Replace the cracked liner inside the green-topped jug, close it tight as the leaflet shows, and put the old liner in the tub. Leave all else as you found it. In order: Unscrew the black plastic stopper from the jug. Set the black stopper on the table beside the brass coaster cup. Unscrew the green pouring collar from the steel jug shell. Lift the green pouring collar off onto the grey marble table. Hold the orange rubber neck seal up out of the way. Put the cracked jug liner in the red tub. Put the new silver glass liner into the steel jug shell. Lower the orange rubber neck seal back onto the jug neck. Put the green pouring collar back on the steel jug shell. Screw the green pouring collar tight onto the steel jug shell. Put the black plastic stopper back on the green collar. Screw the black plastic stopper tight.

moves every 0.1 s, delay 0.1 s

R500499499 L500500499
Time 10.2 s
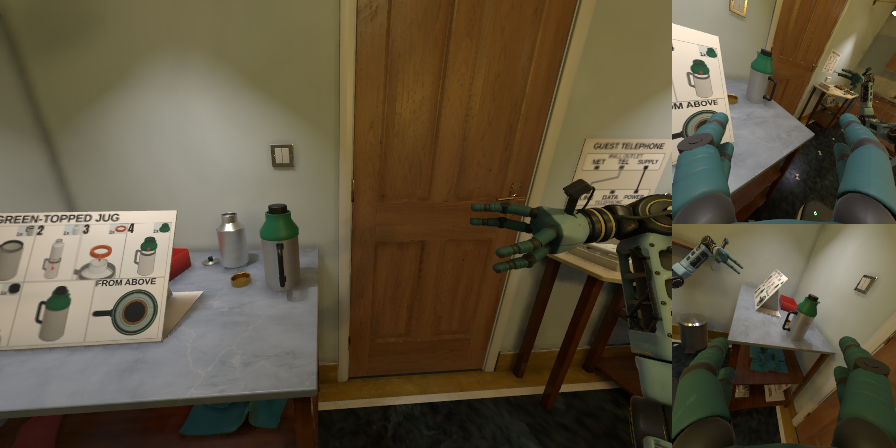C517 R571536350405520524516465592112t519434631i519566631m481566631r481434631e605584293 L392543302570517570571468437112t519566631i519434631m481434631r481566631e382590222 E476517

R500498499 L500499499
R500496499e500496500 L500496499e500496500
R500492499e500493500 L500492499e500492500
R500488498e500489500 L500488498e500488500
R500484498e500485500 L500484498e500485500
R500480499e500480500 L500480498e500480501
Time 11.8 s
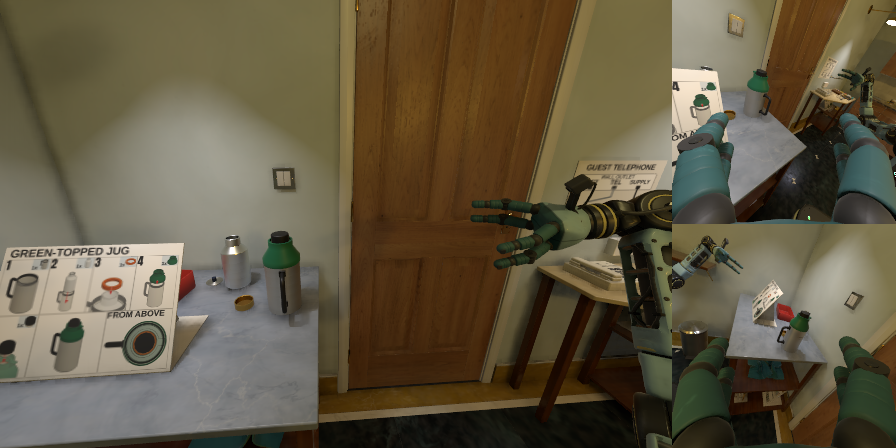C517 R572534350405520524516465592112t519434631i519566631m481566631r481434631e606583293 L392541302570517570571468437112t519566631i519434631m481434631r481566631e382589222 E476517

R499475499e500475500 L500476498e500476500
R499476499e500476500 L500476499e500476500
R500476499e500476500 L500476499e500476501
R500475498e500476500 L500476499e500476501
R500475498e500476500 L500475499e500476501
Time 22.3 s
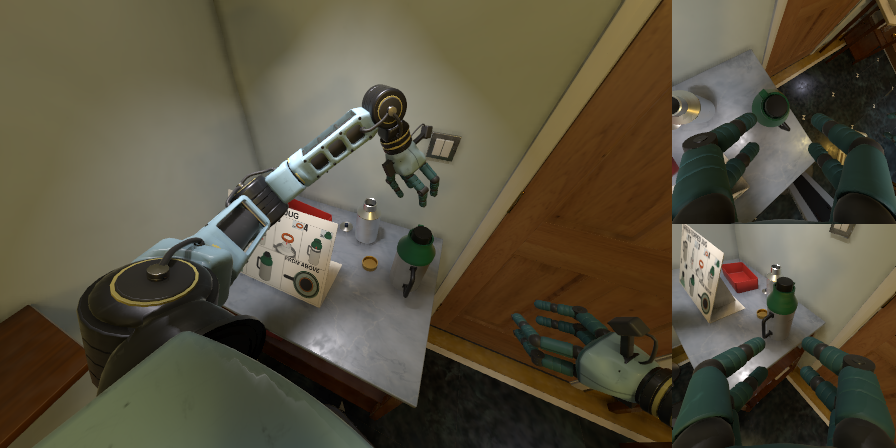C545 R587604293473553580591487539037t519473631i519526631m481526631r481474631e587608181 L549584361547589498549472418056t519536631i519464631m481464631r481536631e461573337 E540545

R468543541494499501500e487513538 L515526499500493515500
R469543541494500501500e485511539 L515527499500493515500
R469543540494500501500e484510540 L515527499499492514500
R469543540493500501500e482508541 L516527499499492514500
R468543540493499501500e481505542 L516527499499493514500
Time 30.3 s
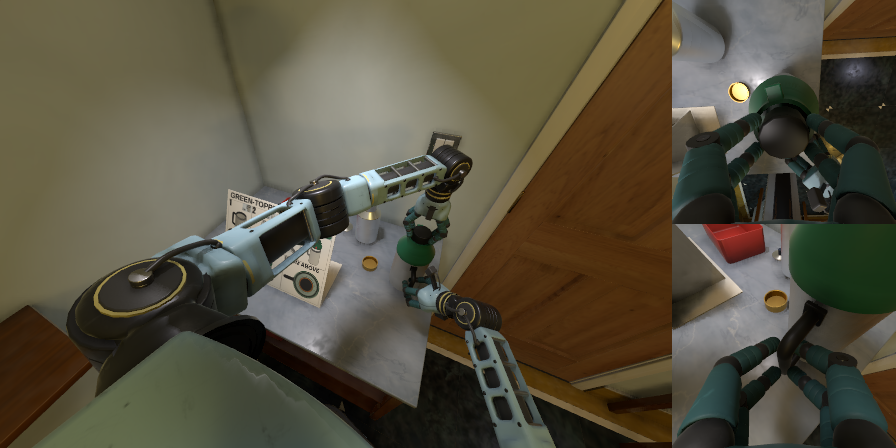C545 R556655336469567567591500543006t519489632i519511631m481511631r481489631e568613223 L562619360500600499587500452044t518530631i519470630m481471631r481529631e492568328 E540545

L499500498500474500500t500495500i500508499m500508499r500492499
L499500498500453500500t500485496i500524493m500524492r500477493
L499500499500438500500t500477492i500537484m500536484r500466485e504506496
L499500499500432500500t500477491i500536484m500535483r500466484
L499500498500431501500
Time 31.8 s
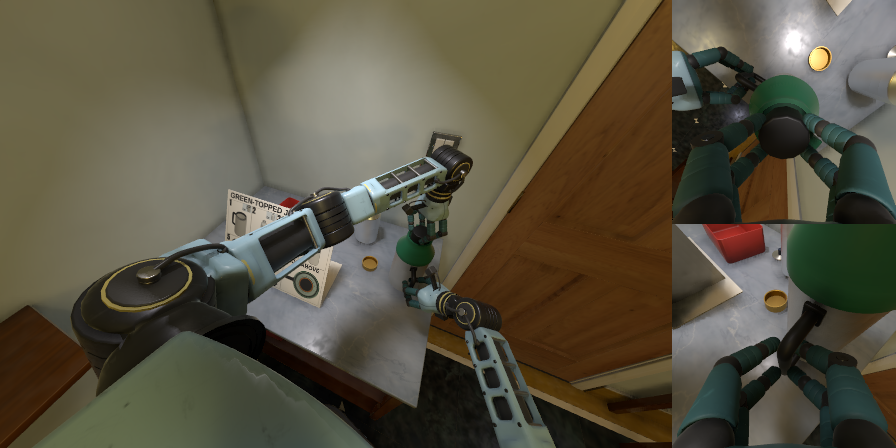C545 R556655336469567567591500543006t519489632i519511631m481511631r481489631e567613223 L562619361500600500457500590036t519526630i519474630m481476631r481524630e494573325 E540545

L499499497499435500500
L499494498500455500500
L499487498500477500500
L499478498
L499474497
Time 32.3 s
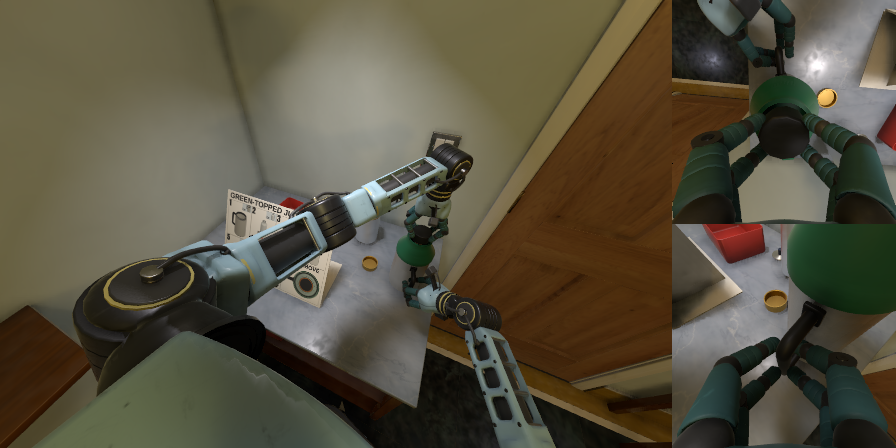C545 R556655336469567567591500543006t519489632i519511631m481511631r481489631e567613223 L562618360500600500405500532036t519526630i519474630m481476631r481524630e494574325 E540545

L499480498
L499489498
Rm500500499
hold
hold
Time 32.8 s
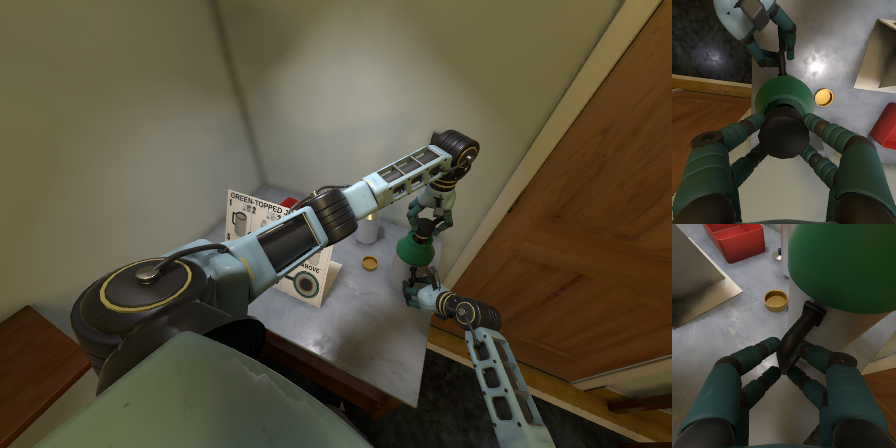C545 R556655337469567567591500543006t519489632i519511631m481511631r481489631e567613223 L562611360501600500405501531036t519526630i519474630m481476631r481524630e495572325 E540545

hold
Rm500500501
hold
hold
L493497498500506500500
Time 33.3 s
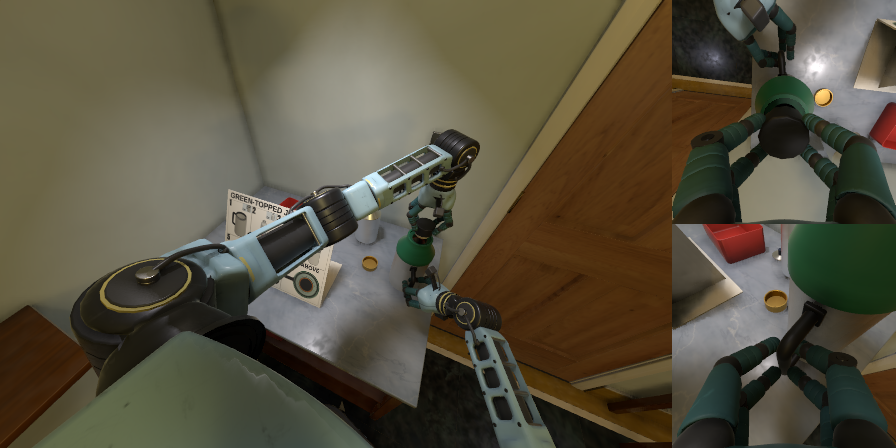C545 R556655337469567567591500543006t519489632i519511631m481511631r481489631e567613223 L562611360500600500405501531036t519526630i519474630m481476631r481524630e495572325 E540545

L486493497500512500500
L479490497500518500500e479503512
L476489496500521500500e474497516
L475490496500523501500e471492517
L475491496499524501500e470489516
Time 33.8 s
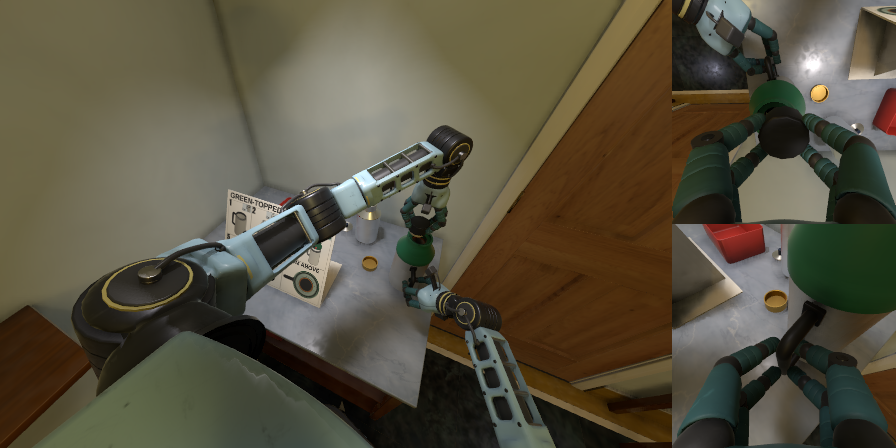C545 R556655336468567567590500543006t519489632i519511631m481511632r481489631e567613223 L556608360501600500412500548036t519526630i519474630m481476631r481524630e488573329 E540545

L477494496499524501500e471488514
L479498496499524500500t499479493i501535484m501533484r501467485e475490512
Rm500500499 L481503496499523500500
L482506496499523500500
L484509497499523501500
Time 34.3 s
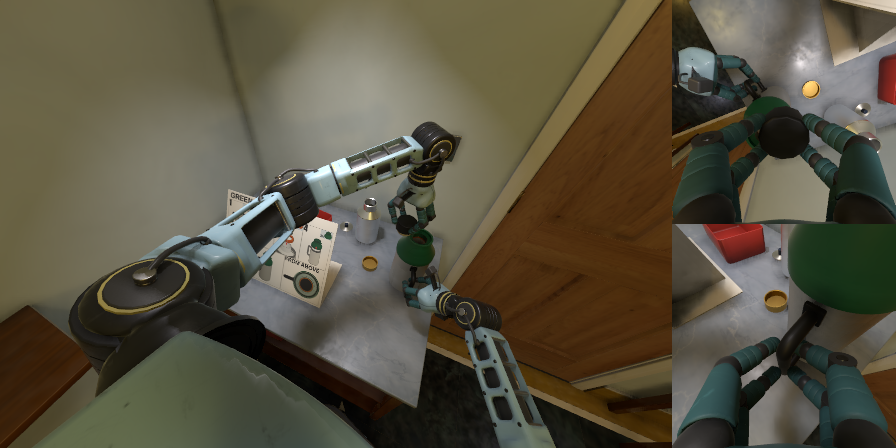C545 R556655336469567567590500543006t519489632i519511631m481511632r481489631e568613223 L547606359501600500434500575036t519526630i519474630m481476631r481524630e476569335 E540545

L485511497499523501500
L486513496499523500500
L487515497500523500500
L488516497500523500500
L488517497500523500500
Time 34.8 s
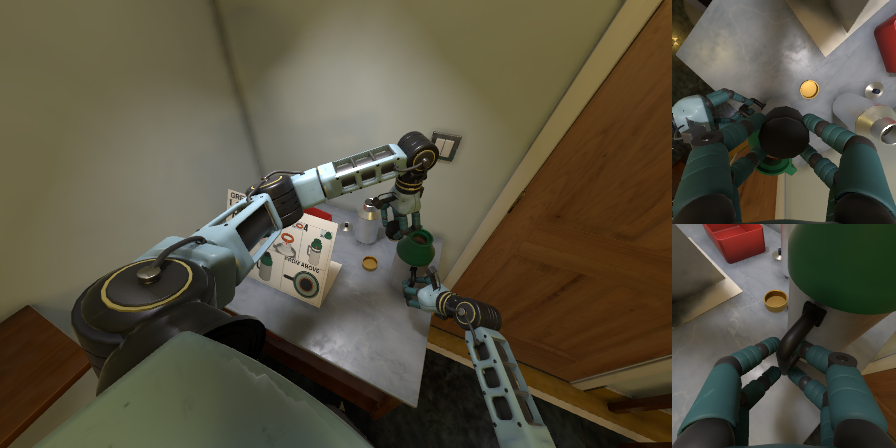C545 R556655337469567567590500543006t519489632i519511631m481511631r481489631e568613223 L541612358500600499464501593036t519526630i519474630m481476631r481524630e468571336 E540545

L488518497500523500500
L489519497500523500500i501535484m501534484r501467485
L490520497500523500500i501535484m501534484r501467485
L490520497500523500500i501535484m501533484r501467485
L490521497500523500500i501535484m501533484r501467485
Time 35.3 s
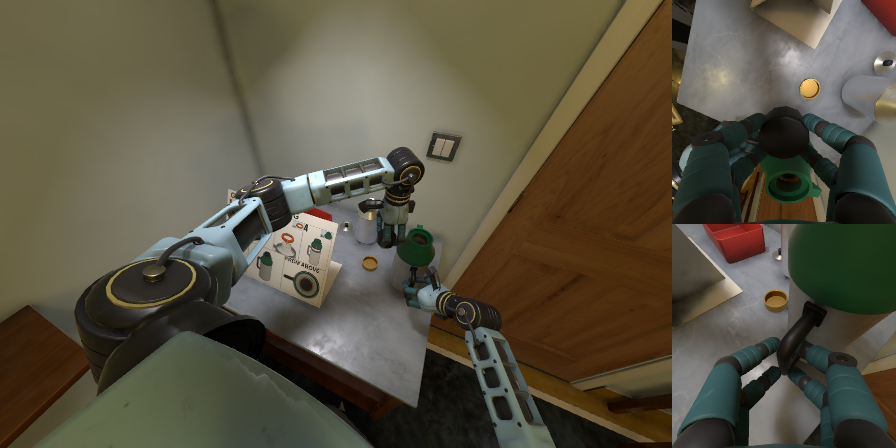C545 R556655337469567567590500543006t519489632i519511631m481511631r481489631e568613223 L536620357500600499498501600036t519526630i519474630m481476631r481524630e463574336 E540545

L490522497500523500500i501535484m501533484r501467485
L491523497500523500500i501535484m501534484r501467485
L491523498500523500500i501535484m501534484r501467485
L491523498500523500500i501535484m501533484r501467485
L491524498500523500500i501535484m501533484r501467485
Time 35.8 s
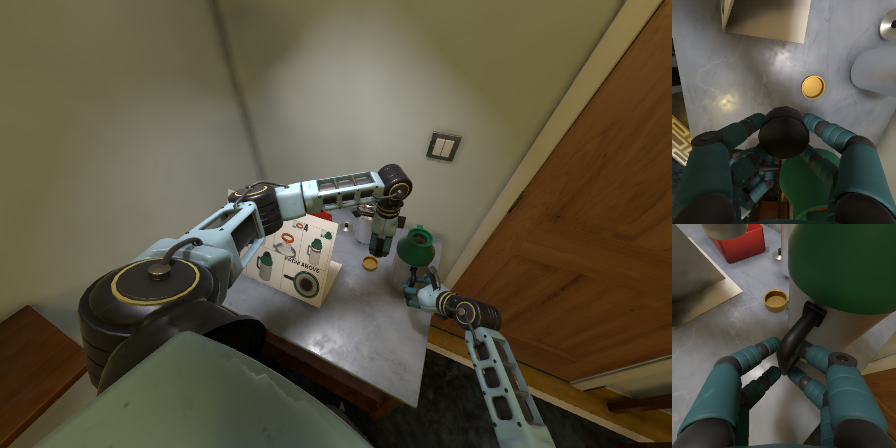C545 R556655337469567567591500543006t519489632i519511631m481511631r481489631e568613223 L532630357500600499533501594036t519526630i519474630m481476631r481524630e458577336 E540545

L491524497501523500500i501535484m501533484r501467485
L491524497501523500500i501535483m501534484r501467485e494509496
L491524497500523500500i501535483m501534484r501467485e494511495
L492523497500523499500i501535483m501533484r501467485e495509496
L492524497500523500500i501535484m501533484r501467485
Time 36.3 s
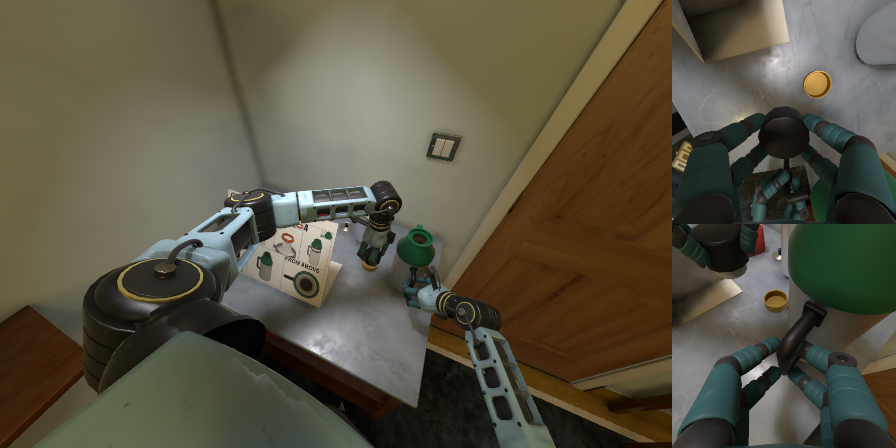C545 R556655337469567567591500543006t519489632i519511631m481511631r481489631e568613223 L528641356499600499563501577036t519526630i519474630m481476631r481524630e455580334 E540545

L492524497500523500500i501535484m501533484r501467485
L491524498500523500500i501535484m501533484r501467485
L491523498501523499500i501535484m501533484r501467485
L491523498501523499500i501535484m501533484r501467485
L492523497501523500500i501535483m501533484r501467485
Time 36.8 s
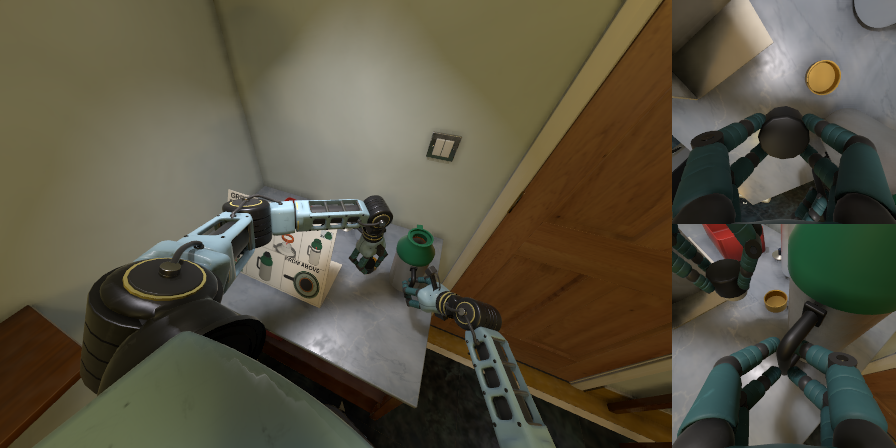C545 R556655337469567567591500543006t519489632i519511631m481511631r481489631e568613223 L524652356499600499586501551036t519526630i519474630m481476631r481524630e453582333 E540545

L492524497500523500500i501535483m501533484r501467485
L493524497500523500500i501535483m501533484r501467485
L494525498500524500500i501535483m501533484r502467484
L496524498500523500500i501535483m502533484r502467484
L498523498500522500500i502535483m502533484r502467485
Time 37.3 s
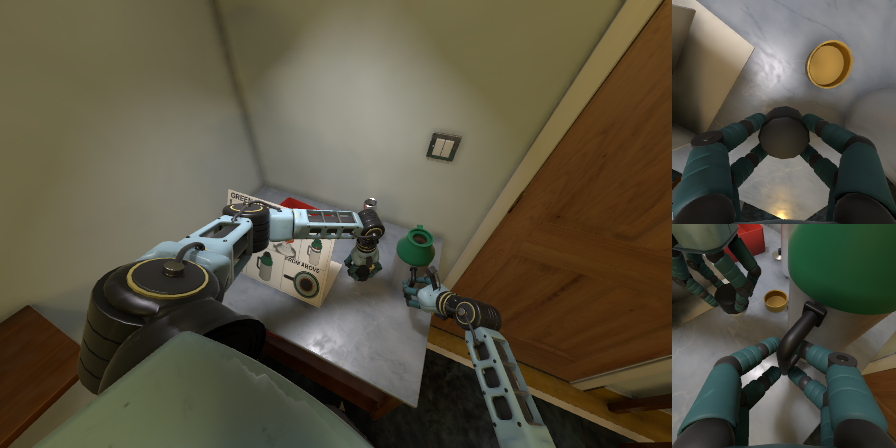C545 R556655337469567567591500543006t519489632i519511631m481512631r481489631e568613223 L521663355499600499598501518036t519526630i519474630m481476631r481524630e452585332 E540545

L499521498500519499500i502535483m502533484r502467485
L500519498501513499500i502535483m502533484r502467485
L499516499501507499500t500484495i501528489m501526489r501474490
L499511499t500494499i500510498m500509498r500491498
L500505499t500501500i500499500m500499500r500501500
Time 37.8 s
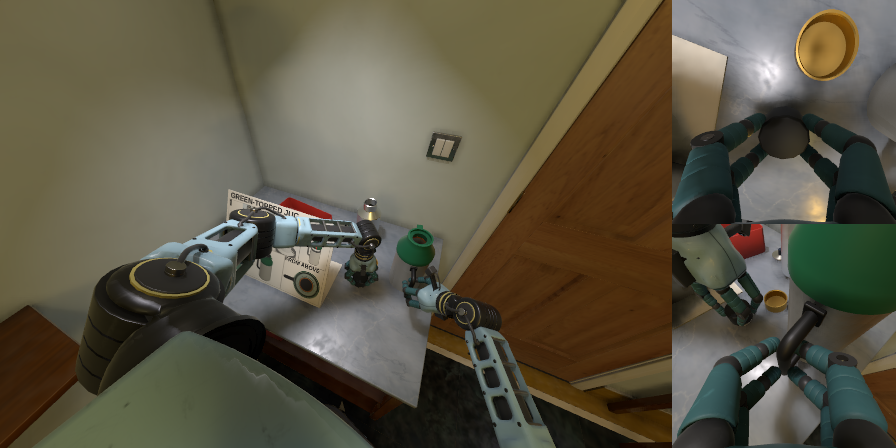C545 R556655337469567567591500543006t519489632i519511631m481511631r481489631e568613223 L521672355500600499600500493036t519526630i519474630m481476631r481524630e454588330 E540545

Lt500503500i500497500m500497500r500503500
Lt500505500i500495500m500495500r500505500
L500500499t500510500i500491500m500488500r500512500
Lt500510501i500490500m500487500r500512500
Lt500505501i500494500m500492500r500508500
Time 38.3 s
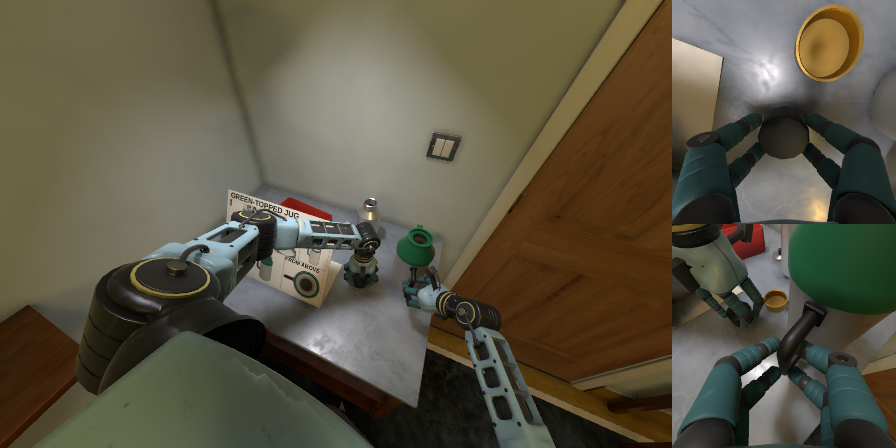C545 R556655337469567567591500543006t519489632i519511631m481511631r481489631e568613223 L521674355500600500600500492047t519532630i519468631m481471631r481529631e455588330 E540545

Li500498500m500497500r500503500
Lm500501500
Lm500501500
L501499499
hold
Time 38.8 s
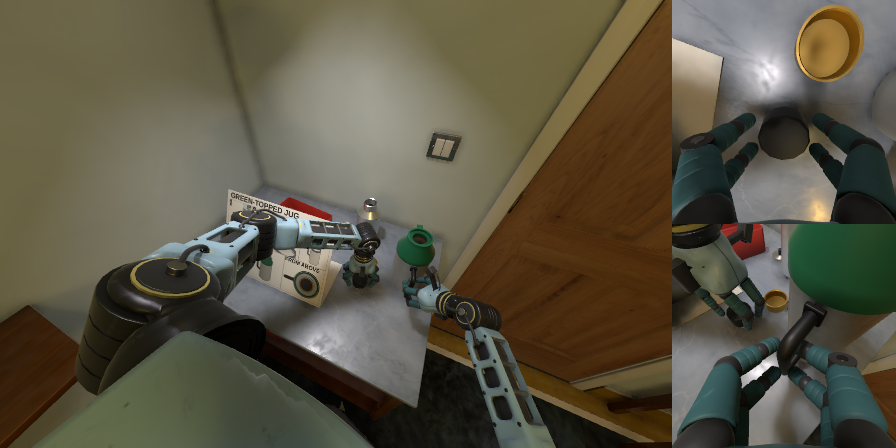C545 R556655337469567567591500543006t519489632i519511631m481511631r481489631e568613223 L521674355500600500600500492058t519537631i519463631m481463631r481537631e455588330 E540545

hold
hold
L500487498500502500500t500506500i500494500m500494500r500506500
L501473498500505500500t500509500i500491500m500491500r500509500
L503456499500508500500
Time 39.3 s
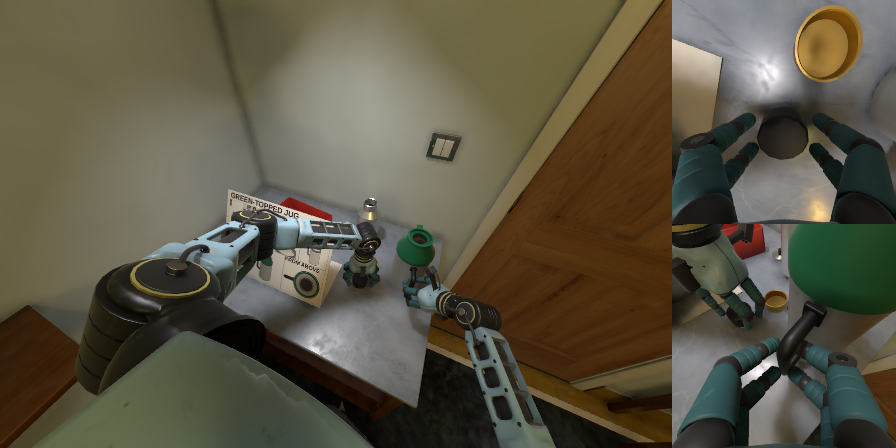C545 R556655337469567567591500543006t519489632i519511631m481511631r481489631e568613223 L521673355500600500600500491059t519538631i519462631m481463631r481538631e455588330 E540545

L505444500500510501500
L508437500500512501500
L509435500500513501500
L510434500499513501500
L511434500499513500500
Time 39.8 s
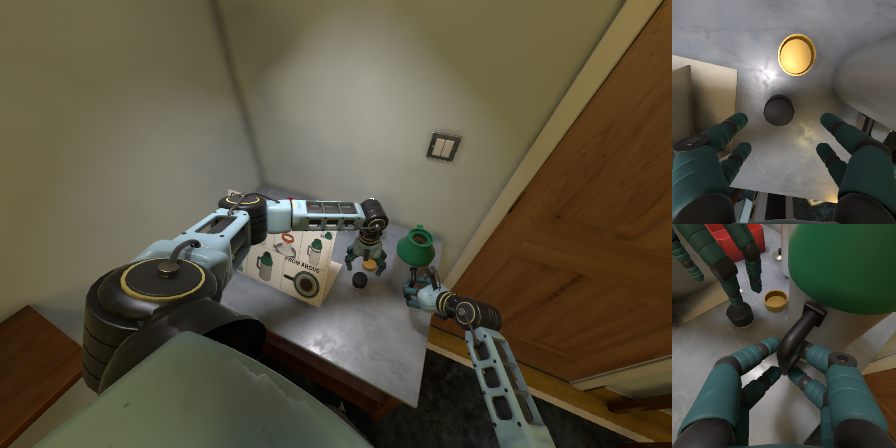C545 R556655337469567567590500543006t519489632i519511631m481511631r481489631e568613223 L523650356500600501597500477075t519546631i519454631m481455631r481546631e451580334 E540545

L513434500499513500500
L516435500499513500500
L522438501500514501500
L530443502500515501500
L542457504500515501500
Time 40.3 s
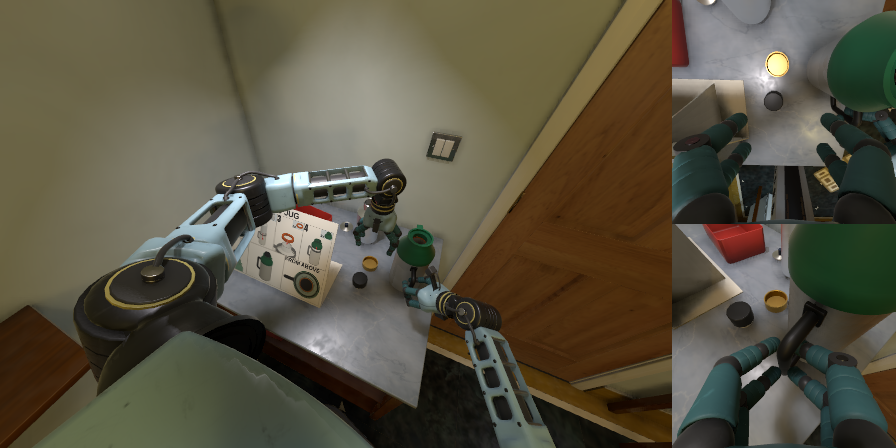C545 R556655337469567567591500543006t519489632i519511631m481512631r481489631e568613223 L530623356500600500591500458075t519546631i519454631m481455631r481546631e455571338 E540545

Rm500499501 L553472505500514500500
L560489505500513500500
L561501505500513500500
L553510504501511500500
L540513503502509499500
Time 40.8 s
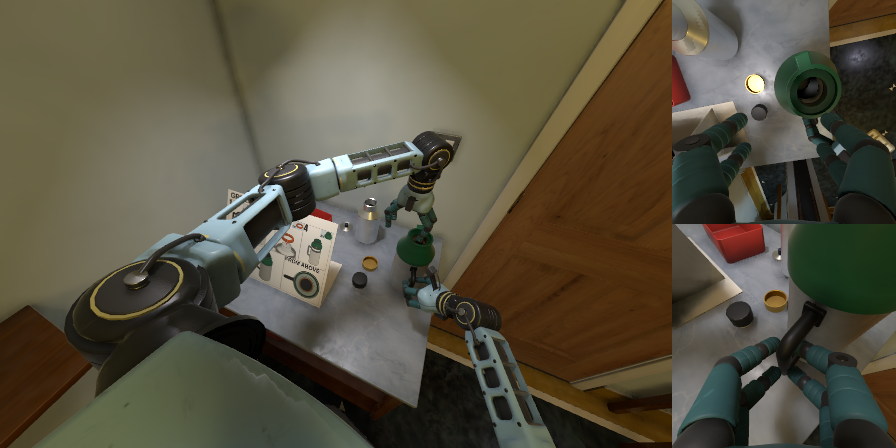C545 R556655337469567567591500542006t519489632i519511631m481511632r481489631e568613223 L551612359499600498580500440075t519546631i519454631m481455631r481546631e479564335 E540545

L523510502
L510506500
hold
hold
Rm500500499
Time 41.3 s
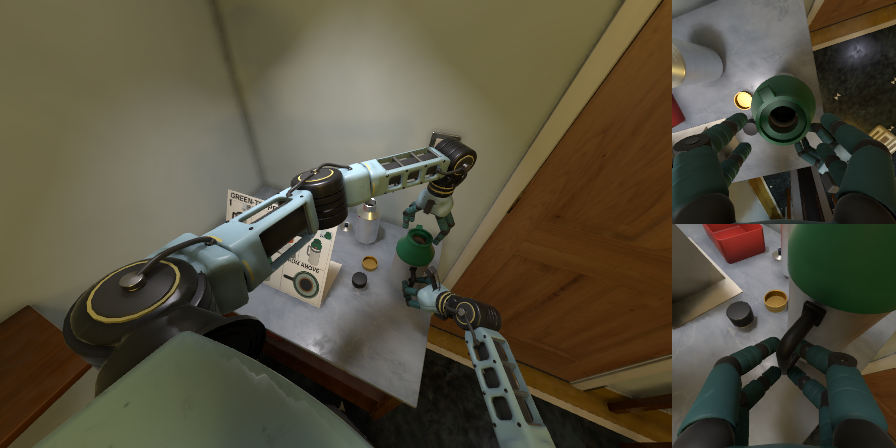C545 R556655336469567567591500543006t519489632i519511631m481511632r481489631e567613223 L562615360499600500575500434075t519546631i519454631m481455631r481546631e492563330 E540545

L499500499500500500500
hold
hold
hold
L499506499
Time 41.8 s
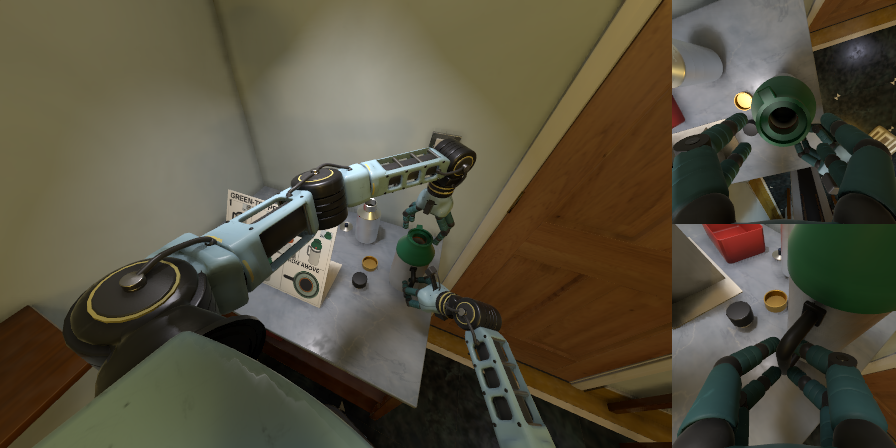C545 R556655336469567567591500543006t519489632i519511631m481511631r481489631e567613223 L562616361499600500575500434075t519546631i519454631m481455631r481546631e492563329 E540545

L499513499
L499518499
L499518498
L499516498
L499515498t500494500i500507500m500506500r500493500
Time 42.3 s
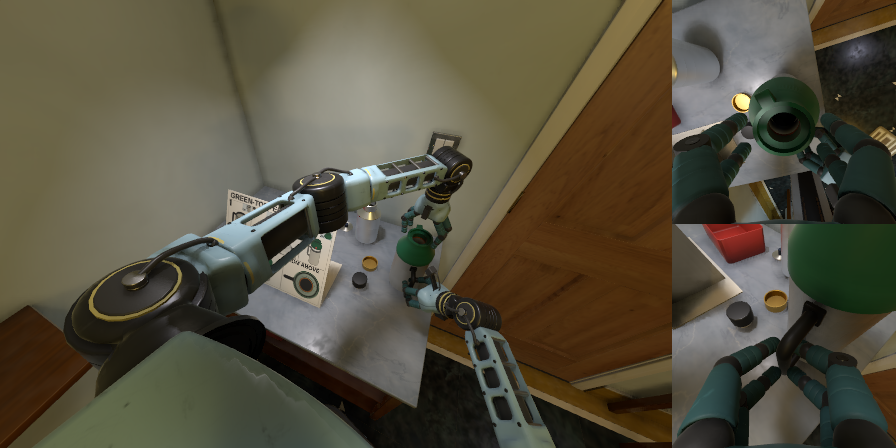C545 R556655336469567567591500543006t519489632i519511631m481511631r481489631e567613223 L562621361499600500575500434075t519546631i519454631m481455631r481546631e492565329 E540545

L499511499t500488500i500513500m500512500r500487500
L499506499m500512500
Lt500498500i500504500m500504500r500496500
Lt500490499i500517498m500518498r500483498
Lt499480496i500531493m500532493r500469493
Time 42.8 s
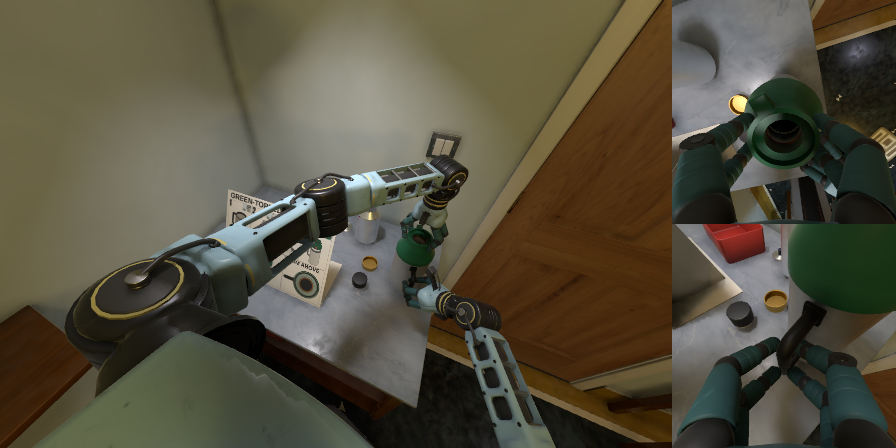C545 R556655337469567567591500543006t519489632i519511631m481511631r481489631e567613223 L562625361499600500575500434060t519538631i519462631m481461631r481538631e493567328 E540545

Lt499474494i500539488m500540488r500461488
hold
L499500498500496500500t500476494
L499499498500478500500
L499499498500456500500
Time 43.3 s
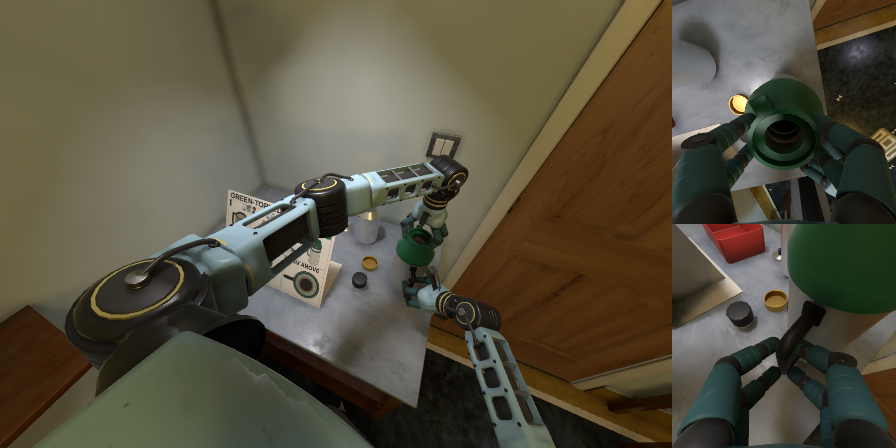C545 R556655337469567567591500543006t519489632i519511631m481511631r481489631e567613223 L562625361499600500576500435056t519536631i519464631m481462631r481537631e493567328 E540545

Rm500499500 L499499498500440499500
L500499498501433499500
Rm500498500 L500499499501432500500
Rm500498500 L500499498500432500500
Rm500498500 L500499498500432500500
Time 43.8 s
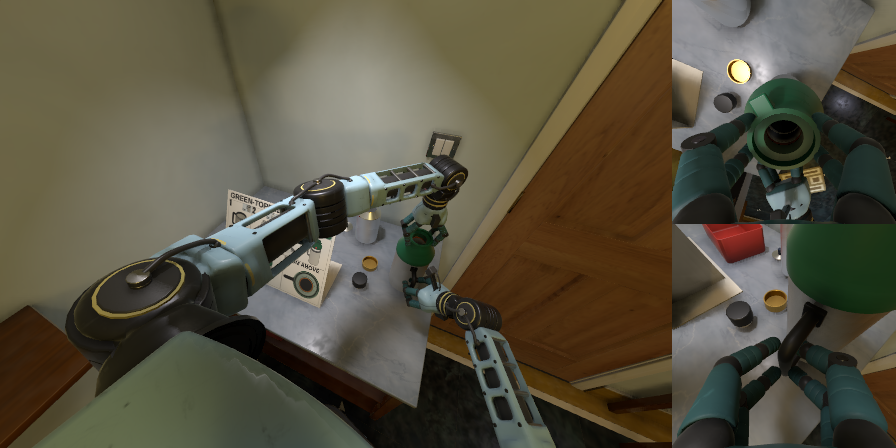C545 R556655336469567567591500542006t519489632i519511631m481512631r481489631e568613223 L562625361499600500600501509056t520535630i519464631m481462631r481537631e492568328 E540545

L500499498501432500500
L499499498501432500500
L499499498501433500500
L499499498500433500500
L499499499500433500500
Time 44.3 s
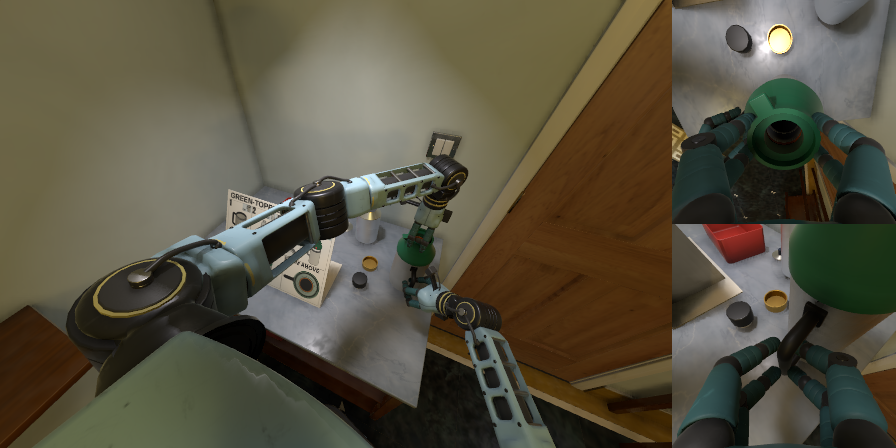C545 R556655336469567567591500543006t519489632i519511631m481511631r481489631e568613223 L562625361500600500545500589056t520535630i519464631m481462631r481537631e492569328 E540545

Rm500498499 L500499498501433500500t498478495e504506496
L500499498501433501500
L500499498500432501500
L499499499500436501500
L499499499500453500500
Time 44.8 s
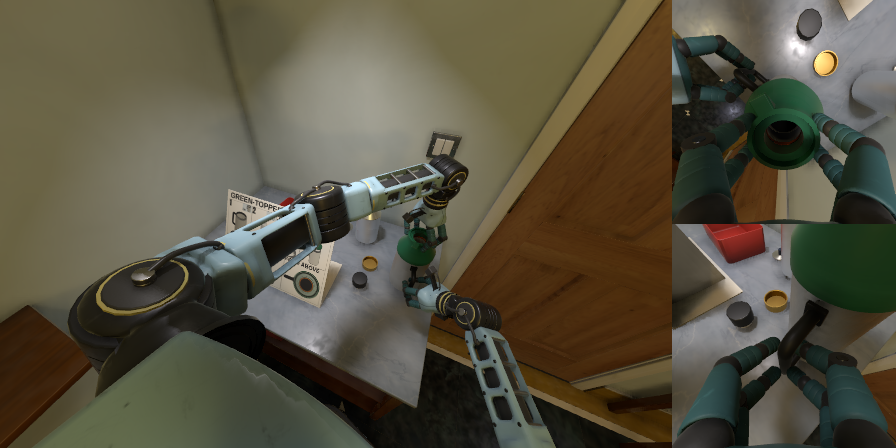C545 R556655337469567567591500543006t519489632i519511631m481510631r481489631e568613223 L562625361500600500448500585056t519536630i519464631m481462631r481537631e493570327 E540545

L499500498501473500500t499483497i500529493m500530493r500471493
Rm500501500 L499499498t500494499i500510499m500511499r500490499
L499497498500498501500t500501500i500499500m500499500r500501500
L499488499500507501500t500503500i500497500m500497500r500503500
L499480499500518500500t500505500i500495500m500495500r500505500
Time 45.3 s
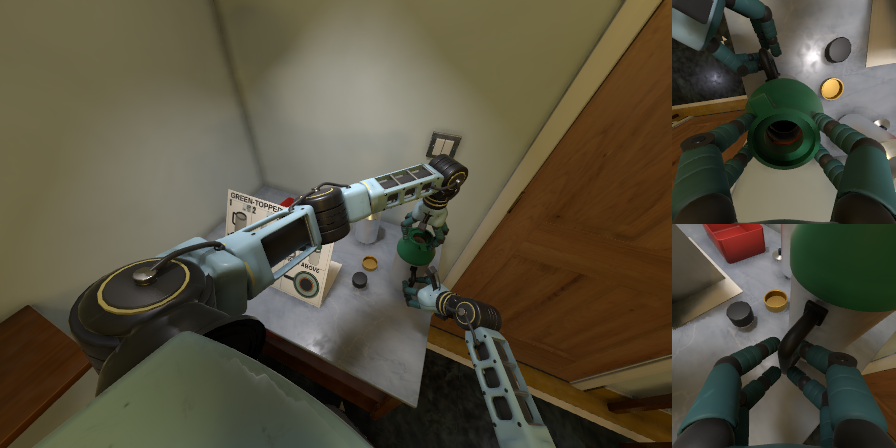C545 R556655337469567567591500543006t519489632i519511631m481511631r481489631e568613223 L562625361500600500417500556058t520537630i519462631m481461631r481538631e493571327 E540545

L499481498500536500500t499509500i500492500m500492500r500508500
L499489498500552500500i500492500m500494500
L499496498500563500500t499504500i500495500m500497500r500504500
L499499499500566500500i500499500
L499499499500567500500
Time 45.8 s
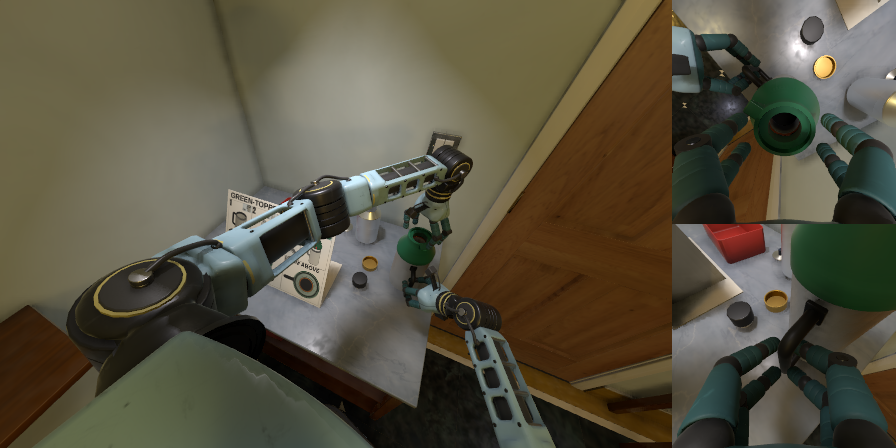C545 R556655337469567567591500543006t519489632i519511631m481511631r481489631e568613223 L562619361500600500459500591076t519546631i519454631m481454631r481546631e493568328 E540545

L499499499500568500500t500500501
L499499498500568500500
L499499498500568500500
L499499498500568500500
L499499499500568500500
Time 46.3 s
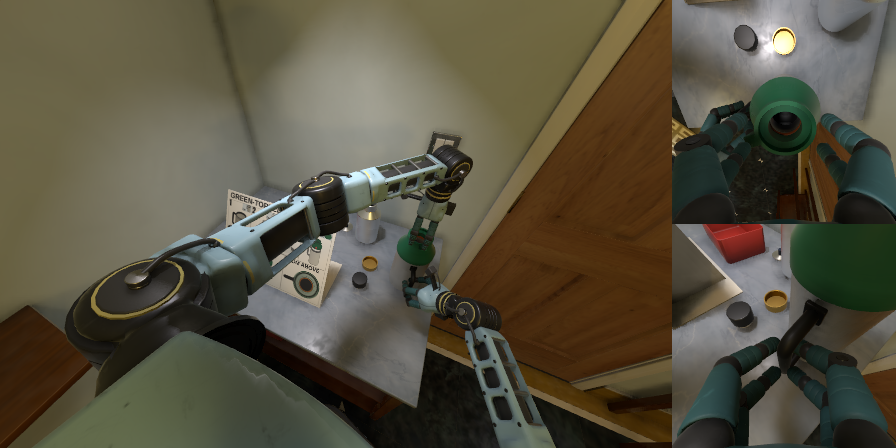C545 R556655337469567567591500543006t519489632i519511631m481511631r481489631e567613223 L562619361499600500556501583076t518546631i519454631m481454631r481546631e492566329 E540545

L499499499500568500500
L499499498500568499500
L499499498500568499500
L499501498500565499500
L499511499500552500500
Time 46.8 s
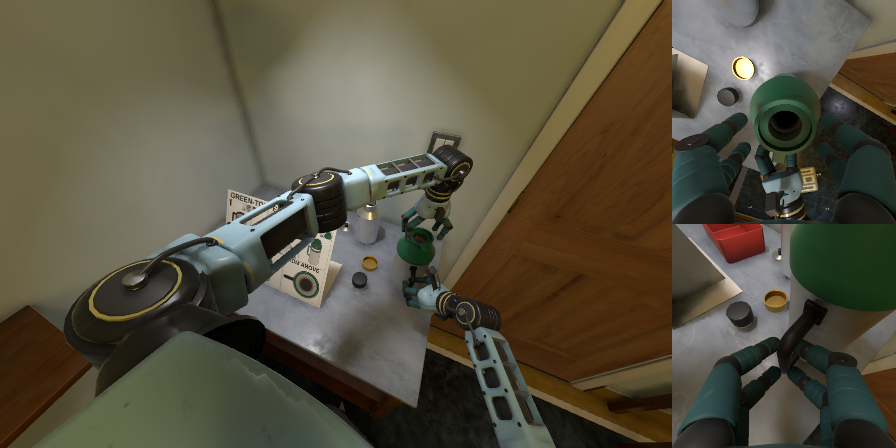C545 R556655336469567567591500543006t519489632i519511631m481511631r481489631e567613223 L562619361500600500600500495076t518546631i519454631m481454631r481546631e492565329 E540545

L499520499500537500500t500495500i500506500m500506500r500494500
L500517498500520500500t500489500i500512500m500512500r500488500
L500509498500509500500i500512500m500512500r500488500
Li500506500m500506500r500494500
Lt500495499i500510499m500510499r500491499
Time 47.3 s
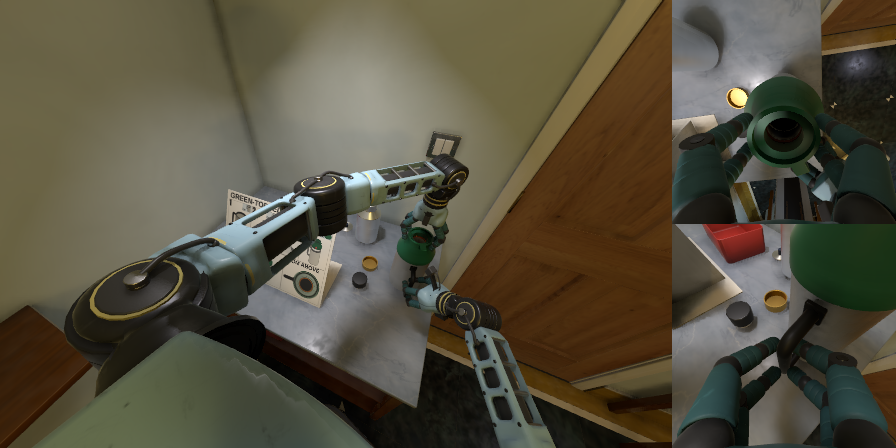C545 R556655336469567567591500543006t519489632i519511631m481511631r481489631e567613223 L562625361500600500583500445062t519539632i519461631m481461631r481538631e492566329 E540545

Lt500485497i500525495m500525495r500476495
Lt500475494i500539489m500538489r500463489
Li500538489m500538489r500463489
hold
L499499499
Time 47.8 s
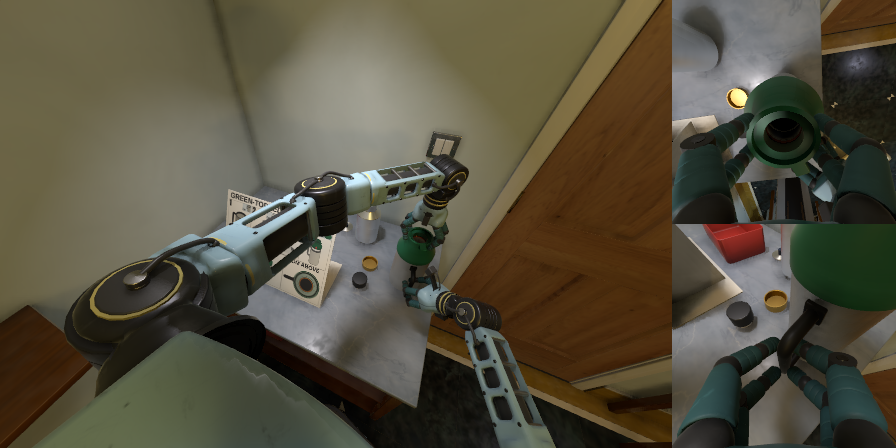C545 R556655337469567567591500543006t519489632i519511631m481511631r481489631e567613223 L562625361499600500583500445059t519537631i519463631m481463631r481536631e492566329 E540545

hold
L498499499
hold
hold
hold
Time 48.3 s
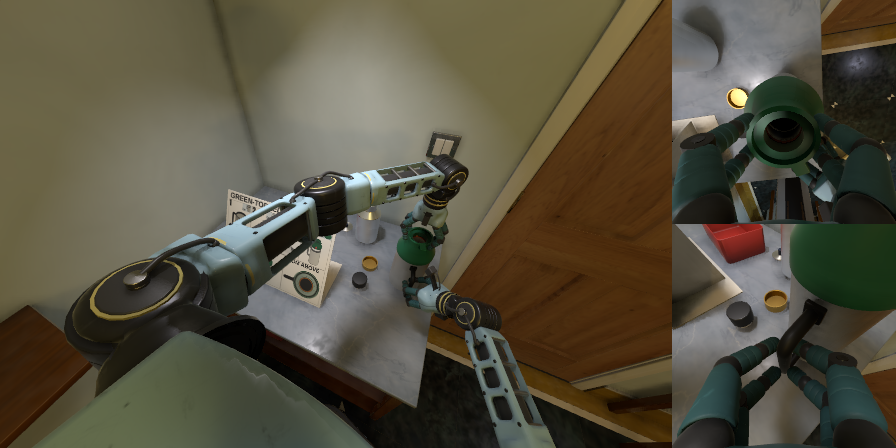C545 R556655337469567567591500543006t519489632i519511631m481511631r481489631e567613223 L562625361499600500583500445059t519537631i519463631m481463631r481536631e492566329 E540545

L498499499500498500500
L499499499500493500500
L499499499500474500500
L499499498501455500500
L499499498501441500500e502505497
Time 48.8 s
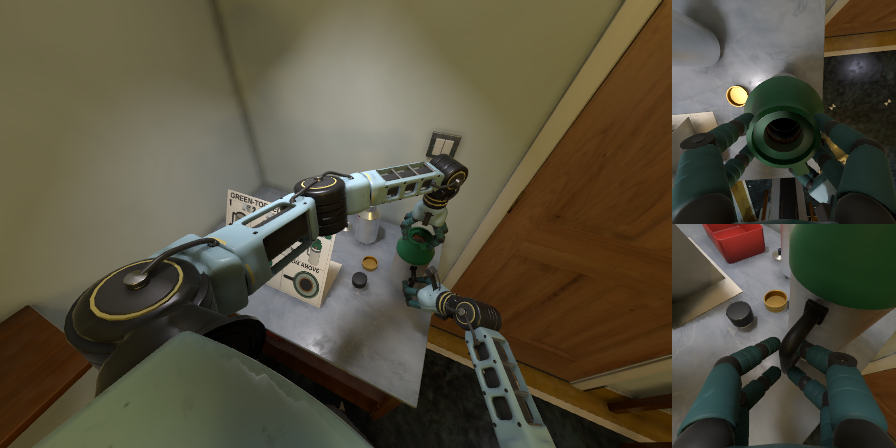C545 R556655336469567567591500543006t519489632i519511631m481511631r481489631e567613223 L562625361499600499589500454059t519537631i519463631m481463631r481536631e492566328 E540545

L499499498501435500500
L499499498500433500500
L499499498500433500500
L498499498500434500500
L499499498501434500500
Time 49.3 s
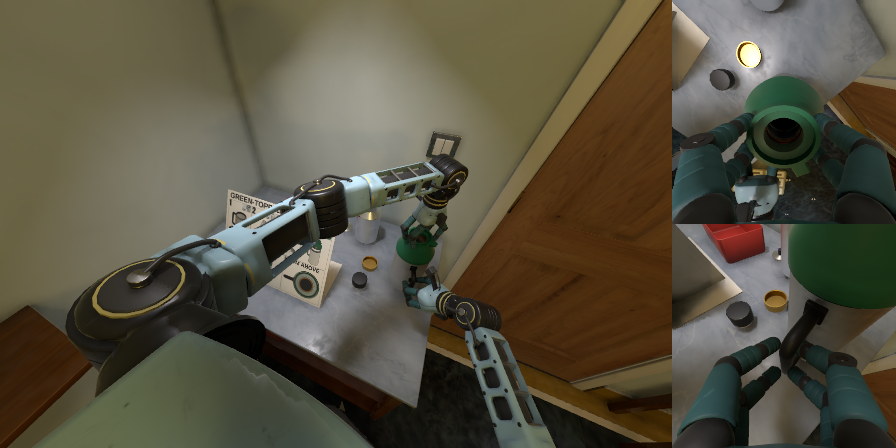C545 R556655336469567567591500543006t519489632i519511631m481511631r481489631e567613223 L562625361500600499589501545059t519537631i519463631m481463631r481536631e492568328 E540545

L499499498501433500500
Rm500499501 L499499498500433500500
L499499498500433500500
L499499498500434501500
L499499498500434501500
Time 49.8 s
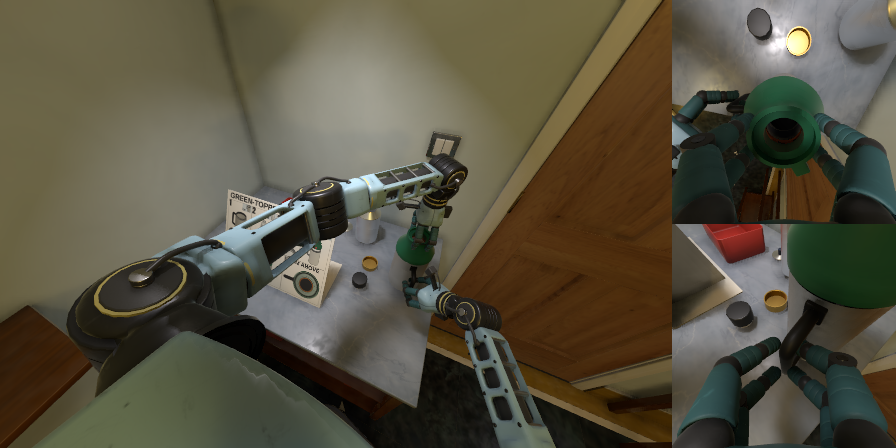C545 R556655336469567567591500543006t519489632i519511631m481511631r481489631e567613223 L562625361500600500510500599059t519537631i519463631m481463631r481536631e492569328 E540545

L499499498500434500500
L499499498500433500500
L498499497500437500500e504505497
Rm500500499 L499499497500454500500
L499499497500474500500t500482497i500529493m500528493r500473493
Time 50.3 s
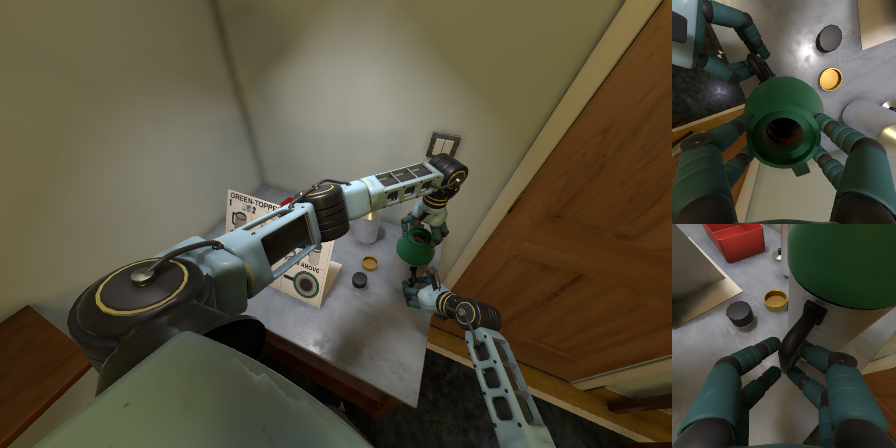C545 R556655336469567567591500542006t519489632i519511631m481511632r481489631e568613223 L562624361500600500422500563059t519537631i519463631m481463631r481536631e492570327 E540545

L499499498500489500500t500494500i500510499m500510499r500490499
L499497498500498500500t500501500i500499500m500499500r500501500
L499488498500507500500t500503500i500497500m500497500r500503500
L499480497500518500500t500505500i500495500m500495500r500505500
L499481498500536500500t500508500i500492500m500492500r500509500
